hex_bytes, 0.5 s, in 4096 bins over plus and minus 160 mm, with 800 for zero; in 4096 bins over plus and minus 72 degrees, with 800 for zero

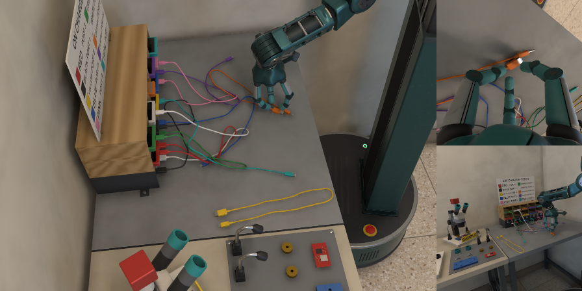R 92 1025 964, 9 99 -11, 2 -11 -99, 25, tips 0 -16 153, 27 16 153, -12 7 153. Base. Camera 1058, -5 78 62, 100 6 0

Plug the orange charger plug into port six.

7FE7E68C38457947FAD51800800800800800800800800800800800800
